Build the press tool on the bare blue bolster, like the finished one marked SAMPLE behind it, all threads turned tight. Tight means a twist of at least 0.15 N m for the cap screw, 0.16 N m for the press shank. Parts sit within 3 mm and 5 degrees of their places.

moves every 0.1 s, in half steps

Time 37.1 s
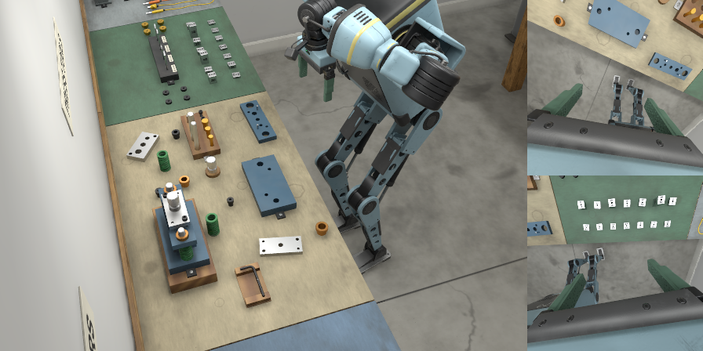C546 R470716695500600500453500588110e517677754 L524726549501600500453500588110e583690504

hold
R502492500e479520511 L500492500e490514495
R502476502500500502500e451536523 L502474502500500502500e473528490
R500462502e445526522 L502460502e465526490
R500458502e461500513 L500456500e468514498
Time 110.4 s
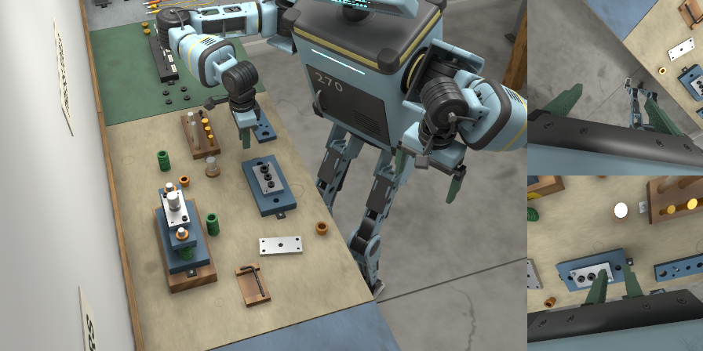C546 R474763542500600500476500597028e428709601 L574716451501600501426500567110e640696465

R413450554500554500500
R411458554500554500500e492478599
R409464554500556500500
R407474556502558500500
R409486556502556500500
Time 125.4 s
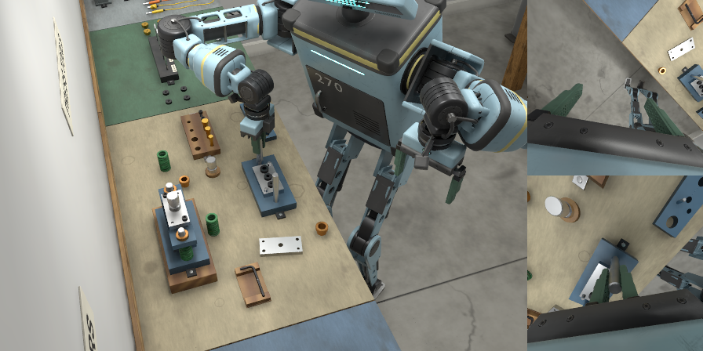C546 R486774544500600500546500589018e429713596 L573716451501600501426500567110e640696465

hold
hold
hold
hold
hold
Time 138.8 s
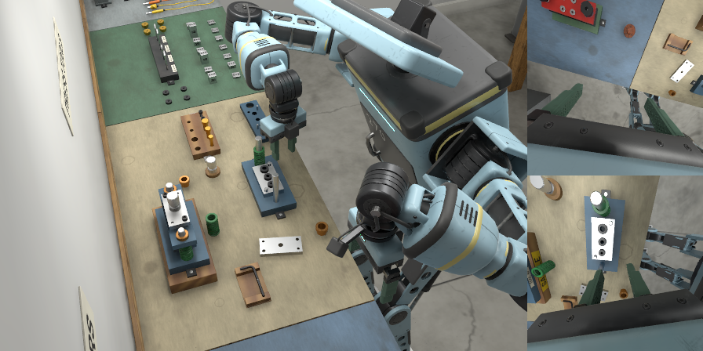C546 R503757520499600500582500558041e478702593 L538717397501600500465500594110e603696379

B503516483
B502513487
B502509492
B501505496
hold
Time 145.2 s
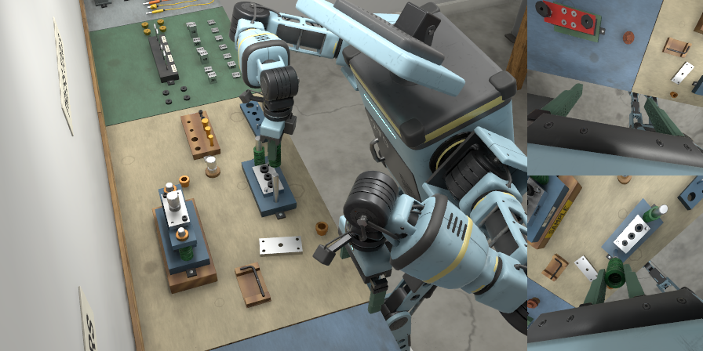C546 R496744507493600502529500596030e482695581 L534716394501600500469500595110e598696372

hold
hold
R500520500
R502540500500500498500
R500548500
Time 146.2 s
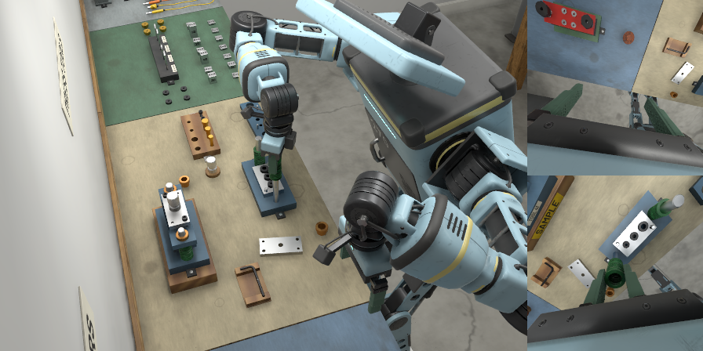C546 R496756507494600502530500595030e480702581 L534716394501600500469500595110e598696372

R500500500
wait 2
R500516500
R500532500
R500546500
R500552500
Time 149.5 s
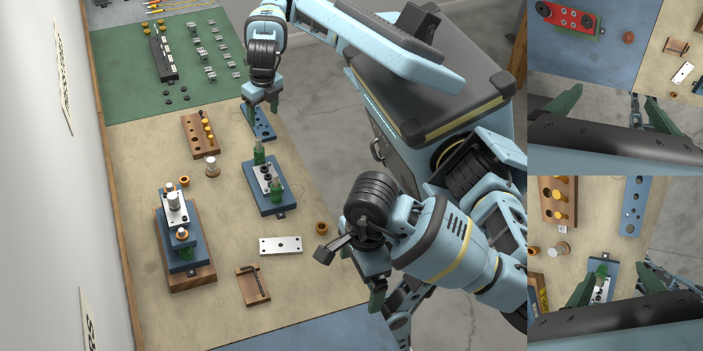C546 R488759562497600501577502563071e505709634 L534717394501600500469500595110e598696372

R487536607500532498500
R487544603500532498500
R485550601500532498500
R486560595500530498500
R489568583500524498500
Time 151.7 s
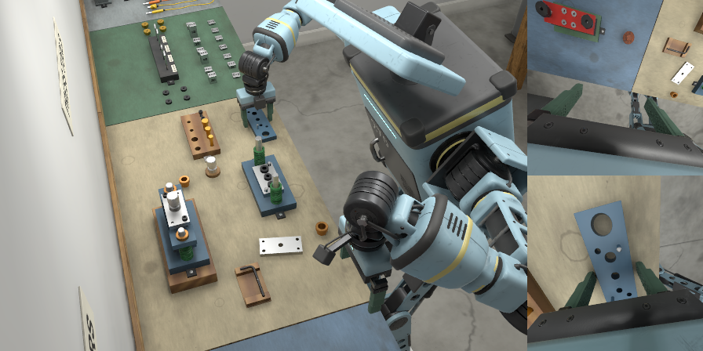C546 R483793596500600500594500534071e532717651 L534716394501600500469500595110e598696372

hold
R500500500500500502460
R500500500500500502460
R500500500500500500460
R500500500500500500490
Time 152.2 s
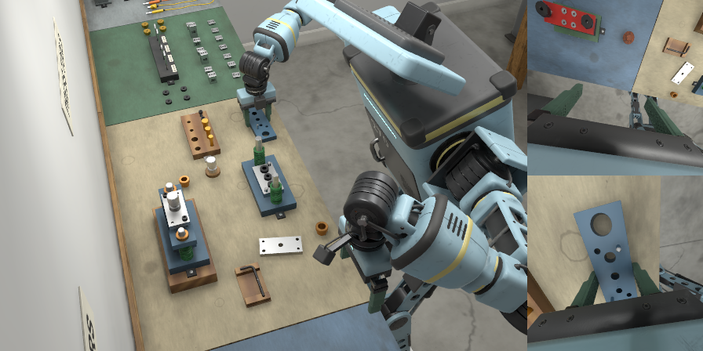C546 R483794596500600500594500534058e532717651 L534717394501600500469500595110e598696372

R500500500500500500490
R500500500500500500490
hold
hold
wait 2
R500478500
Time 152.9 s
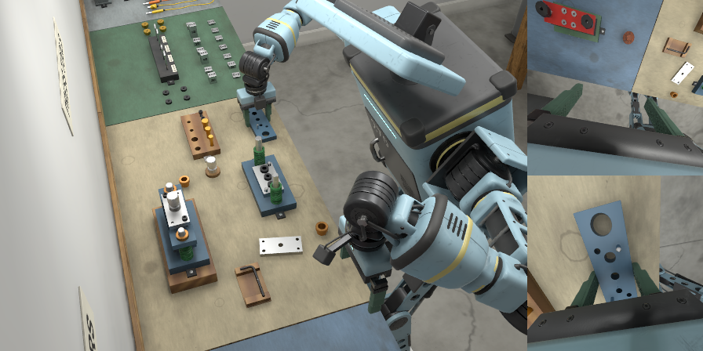C546 R483793596500600500594500534058e532717651 L534717394501600500469500595110e598696372

R500452498
R499412484
R502380468
R504374446
R507386427
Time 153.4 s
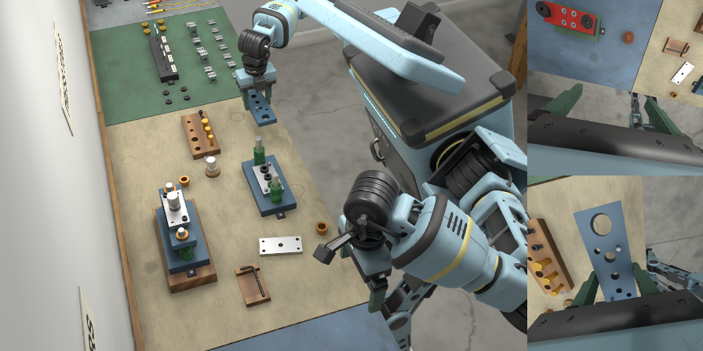C546 R484769588500600500594500534058e531714651 L534716394501600500469500595110e598696372

R508404409500502500500e419478463
R509418395
R510428381
R512442373500502500500
R512462373
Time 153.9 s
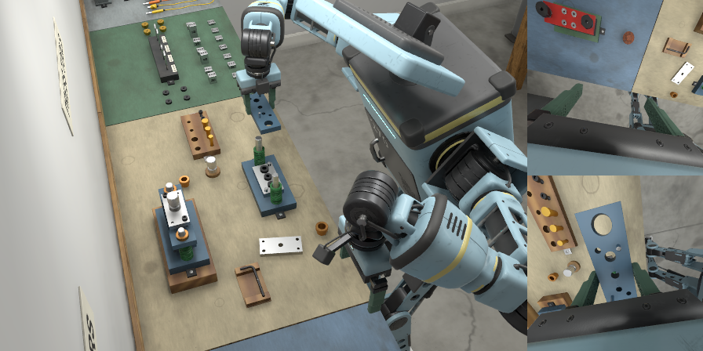C546 R487752558500600500595500532058e507708635 L534716394501600500469500595110e598696372

R512472371500502500500e407468394
R514488371500502502500e416474385
R512504375e430482386
R511524397498502500500e450496405
R507532427e467510432
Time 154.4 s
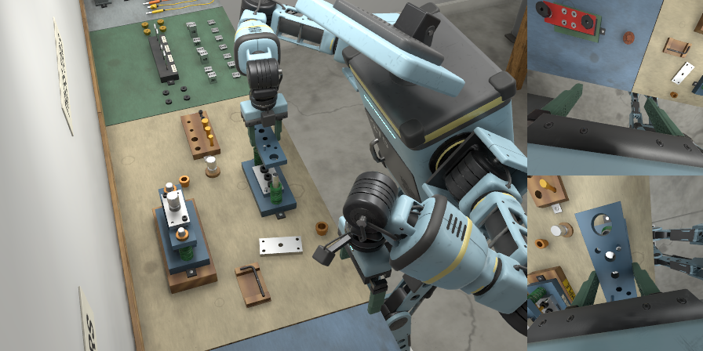C546 R491755528500600500595500530058e487703606 L534717393501600500469500595110e598696372

R504528466e484514465
R499516488e495506488
R500504498
hold
hold
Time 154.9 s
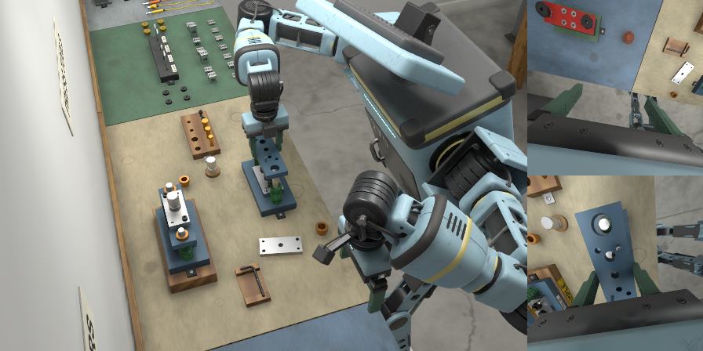C546 R491759525500600500595500530058e484705602 L534717394501600500469500595110e598696372

hold
hold
R500502504
R500512506
R502516504
R500510500
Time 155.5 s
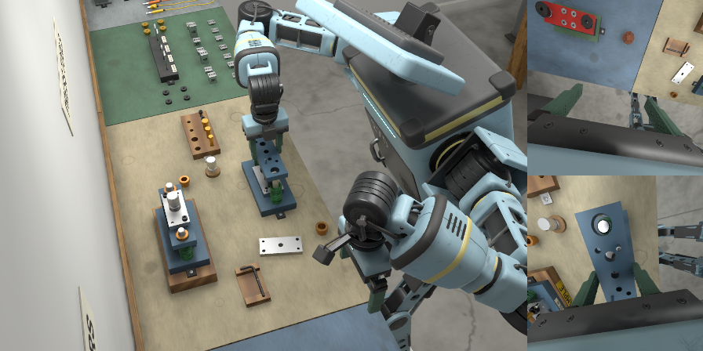C546 R491762526500600500595500530058e485707603 L534717394501600500469500595110e598696372

hold
hold
hold
R502492500
R502494500
R500506500
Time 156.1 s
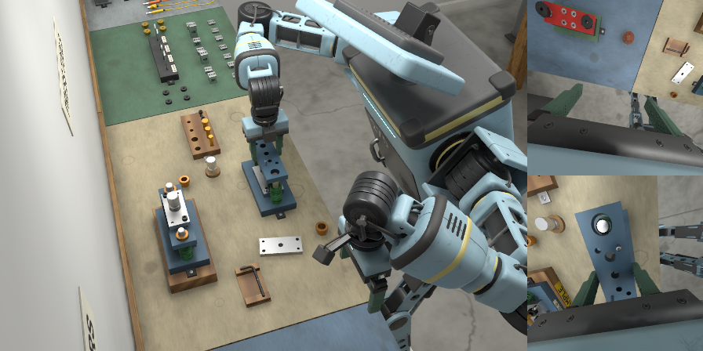C546 R491764525500600500595500530058e485708602 L534716394501600500469500595110e598696372

R500520500
R500530500
R502530500
R502518500e500506498
R502514500500500500510
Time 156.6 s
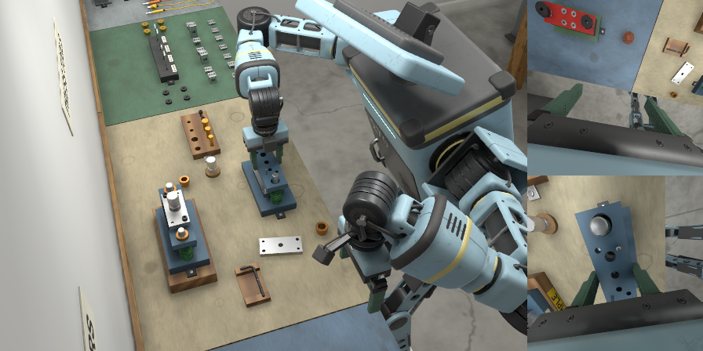C546 R491772525500600500595501530060e484712602 L534716394501600500469500595110e598696372

R502504500500500500509
hold
hold
R500502500
hold
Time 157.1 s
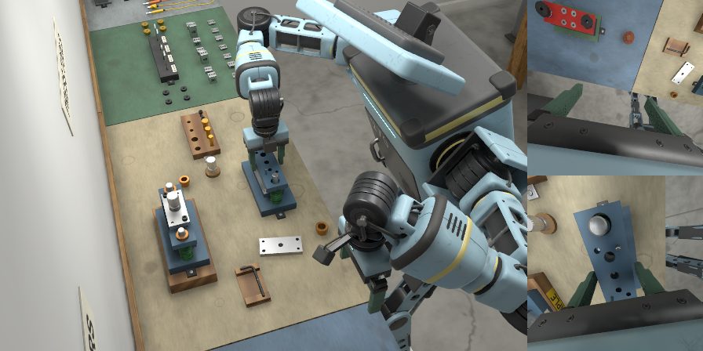C546 R491772525500600500595500530067e484712602 L534717394501600500469500595110e598696372

R500500500
hold
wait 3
R500478500
R496458500500500500475
R478448501
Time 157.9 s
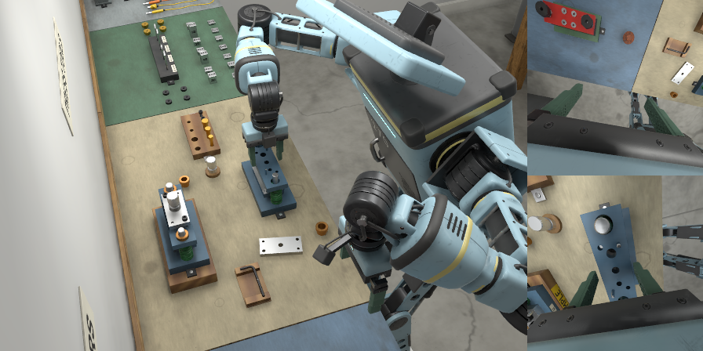C546 R490766525500600500595500530056e484710602 L534717394501600500469500595110e598696372

R452454505
R418470507e502486504
R392490509e500494500
R383508512e498502494
R381520512
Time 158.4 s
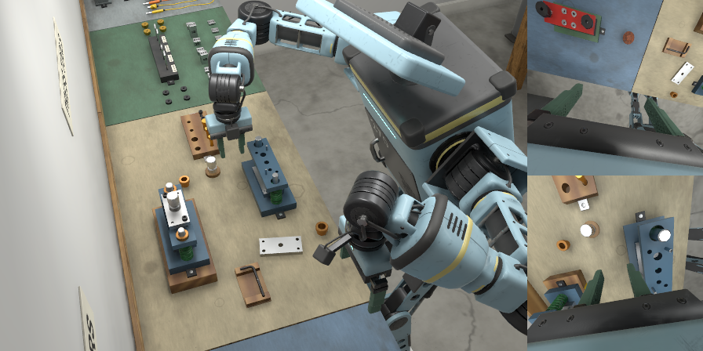C546 R465762527500600500595500530042e485707603 L534716394501600500469500595110e598696372

R383534512
R384542510
R390552509
R400558509
R424562507
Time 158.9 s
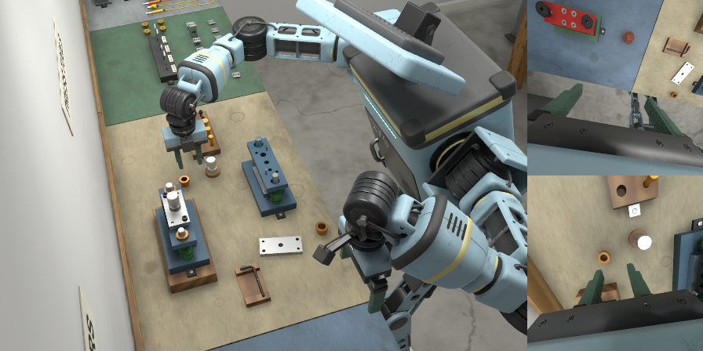C546 R436775530500600500595499530042e481714593 L534717394501600500469500595110e598696372

R452558503
R478542501
R494524500
R500510500500500500500
hold
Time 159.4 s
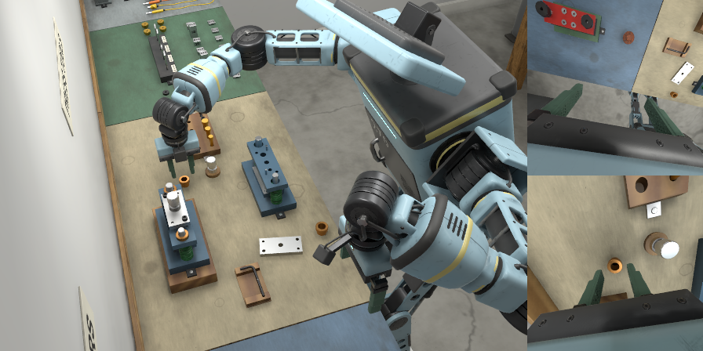C546 R431783530500600500595500530042e481719589 L534716394501600500469500595110e598696372

hold
hold
hold
R500520500
R500538500
R500538498
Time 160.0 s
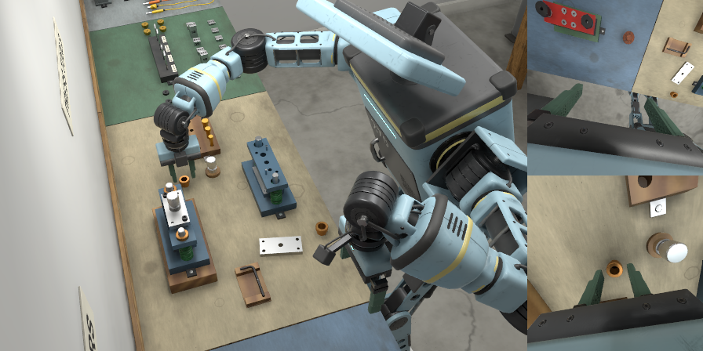C546 R432788530500600500595500530042e481721588 L534717394501600500469500595110e598696372

R498524498
R500512500
hold
hold
hold
R500500500500500500460
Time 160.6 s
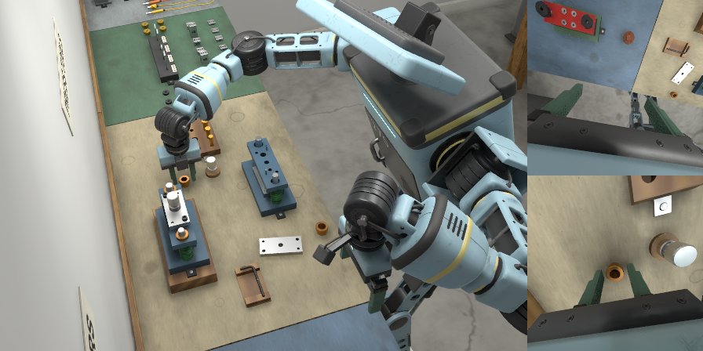C546 R431791530500600500595500530042e481722588 L534717394501600500469500595110e598696372

R500500500500500500460
R500500500500500500462
hold
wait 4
R502482498
R508460497
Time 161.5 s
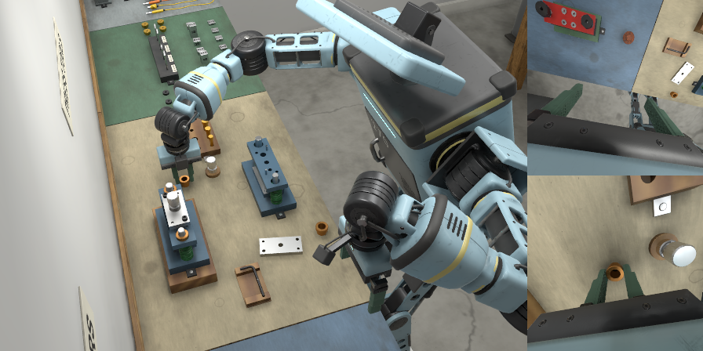C546 R432789530500600500595500530029e481722588 L534717394501600500469500595110e598696372

R529438490
R553426482e504456524
R571422475
R584424470
R590432468
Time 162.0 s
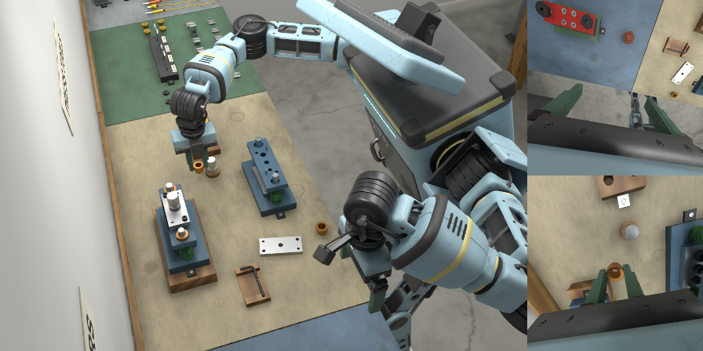C546 R446770525499600500595501530029e482712594 L534717394501600500469500595110e598696372

R594436468
R596440466
R598444466
R600450463
R602454463e498466476
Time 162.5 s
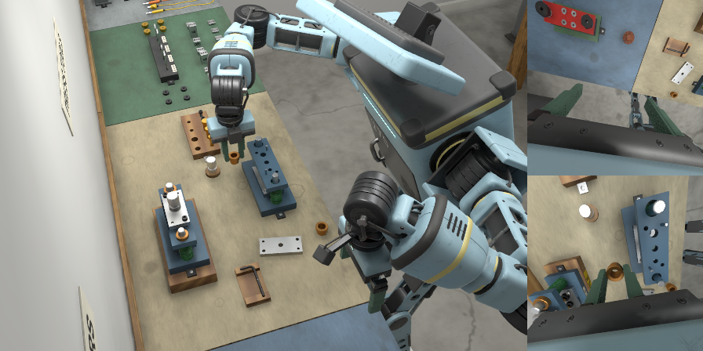C546 R473755516500600500595500530029e482704593 L534717394501600500469500595110e598696372

R604464463
R600476463
R578496471
R551516481
R525522490
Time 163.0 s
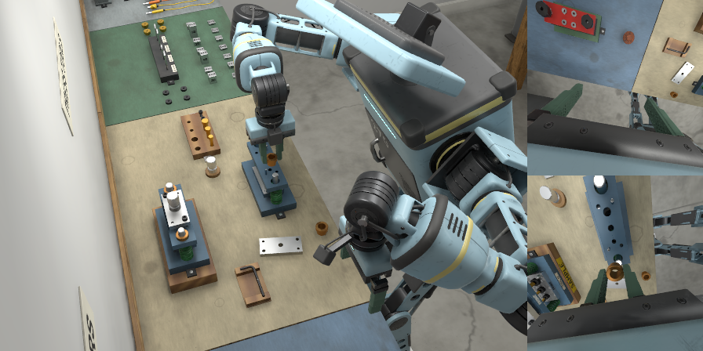C546 R495751508500600500595500530029e481700584 L534716393501600500469500595110e598696372

R508516497
R500508500
hold
hold
hold
hold
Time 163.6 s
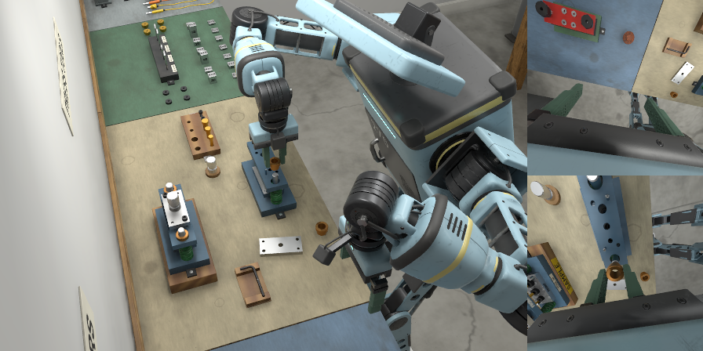C546 R496753508500600500595500530029e481701584 L534716394501600500469500595110e598696372

R500518500500498502500
R500534498
R500540498
R500538500
R500538500
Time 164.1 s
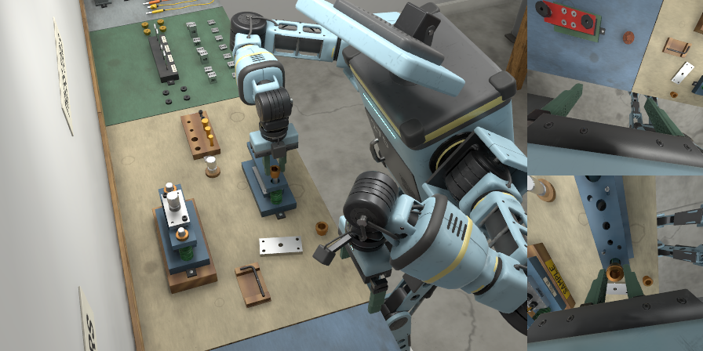C546 R496761508500600500595500531029e480705583 L534717394501600500469500595110e598696372

R498536500e498514502
R500528500e500506500
R500518500e500506500
R500512500
hold
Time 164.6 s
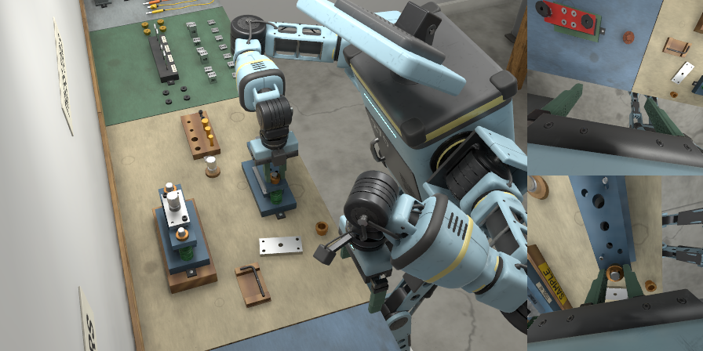C546 R496767508499600500595501531029e480707583 L534717394501600500469500595110e598696372

hold
R500504502
R500502502
R500500502
R500500502500500500510
hold
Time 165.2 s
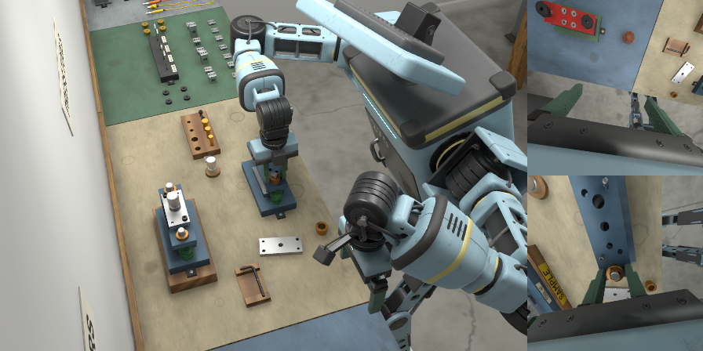C546 R496767508499600500595501531039e480707583 L534717394501600500469500595110e598696372

R500500500
hold
R500498498
R500488500
R500478500
R500482500
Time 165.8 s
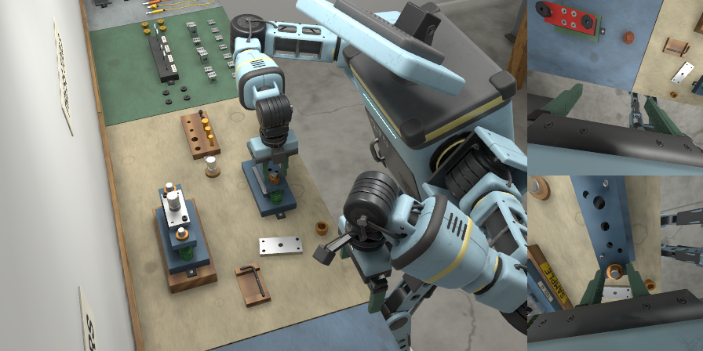C546 R496764508499600500595501531039e480706583 L534716394501600500469500595110e598696372

R500492500
hold
R500500500500500500481
hold
hold
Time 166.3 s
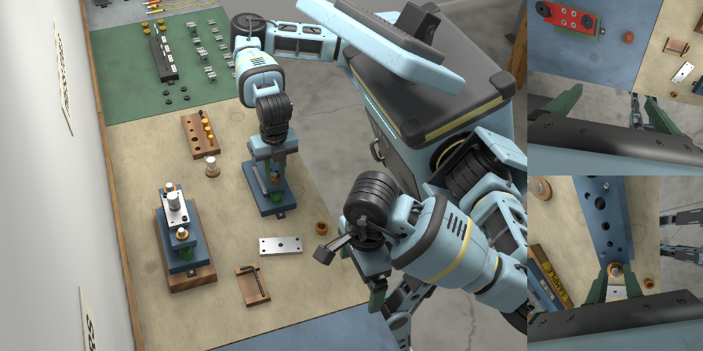C546 R496763508499600500595501531020e480706583 L534717394501600500469500595110e598696372

hold
R500502500
R500510500
R500518500
R500522500
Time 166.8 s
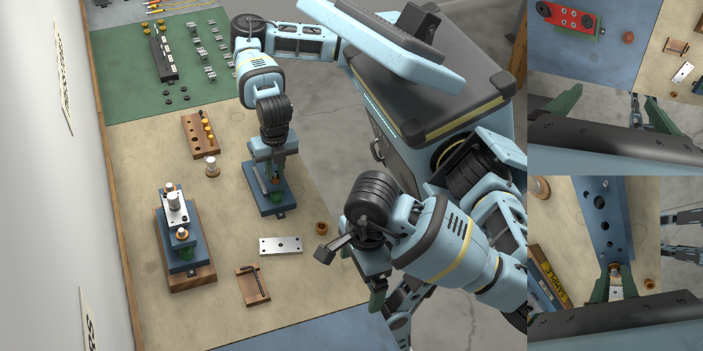C546 R496765508499600499595501531020e480706583 L534716394501600500469500595110e598696372

R500530500
R500534502
R500534502
R500532502
hold
hold
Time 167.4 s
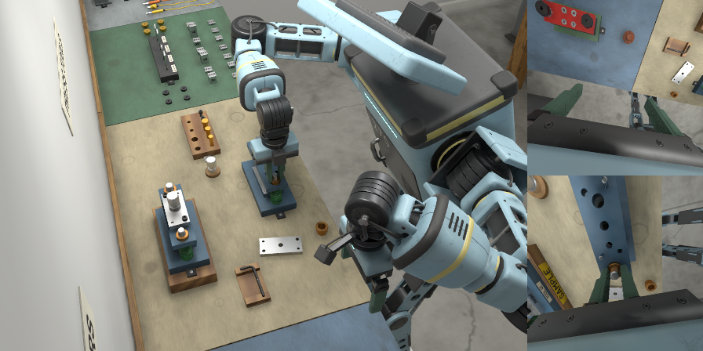C546 R496766508499600499595501531020e480708583 L534717394501600500469500595110e598696372

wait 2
R500520502
R500506502
R500484502
R502462500500500500525
R515456489
